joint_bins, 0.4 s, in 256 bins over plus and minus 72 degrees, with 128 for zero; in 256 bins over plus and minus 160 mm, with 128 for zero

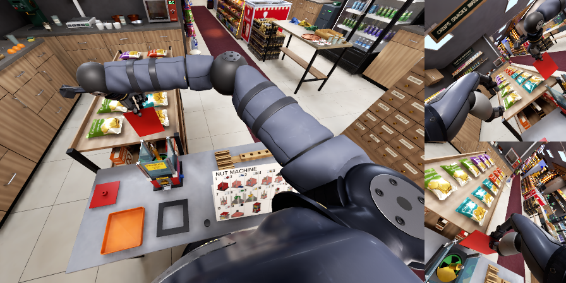R joints 96 3 -93 73 57 -92 85, 630 31 460, 2 -10 -99, 95 -29 5, 0, tips 14 38 125, 24 50 126, 6 53 125, -10 43 56, -22 41 51. L joints -45 70 64 126 98 -41 -9, 459 373 561, 52 -25 -82, -74 35 -57, 35, tips 15 -22 124, 24 -71 125, 7 -71 125, -10 -40 66, -22 -39 59. Torso joints 879. Base. Head -27 52. Camera 117 -30 824, 55 -28 -79, -45 -89 0

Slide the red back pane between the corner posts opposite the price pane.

123 127 124 127 124 132 132 0 129 128 128 128 128 128 128 127 128 128 128 128 128 128 128 128 127 127 127 129 129 125 91 128 128 128 128 128 128 128 128 128 128 128 128 128 128 128 131 128 128 128 128 128
